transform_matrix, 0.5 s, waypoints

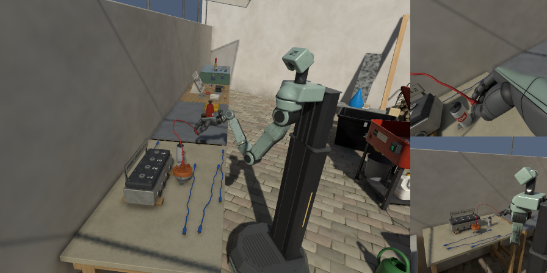R 479 -432 198, 72 39 -58, 48 -88 1, 10, tips 19 39 149, 31 68 150, 8 68 150, -14 51 68. Base. Camera 887 1122 870, -26 -88 -40, -96 27 4
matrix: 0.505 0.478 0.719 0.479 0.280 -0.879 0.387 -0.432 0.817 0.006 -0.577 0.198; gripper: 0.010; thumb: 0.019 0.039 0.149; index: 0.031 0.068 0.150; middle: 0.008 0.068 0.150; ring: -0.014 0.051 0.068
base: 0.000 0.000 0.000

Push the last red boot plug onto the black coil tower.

matrix: 0.077 0.522 0.850 0.586 0.066 -0.853 0.518 -0.396 0.995 0.017 -0.100 0.210; gripper: 0.000; thumb: 0.021 0.060 0.142; index: 0.029 0.057 0.146; middle: 0.008 0.059 0.145; ring: -0.013 0.051 0.068
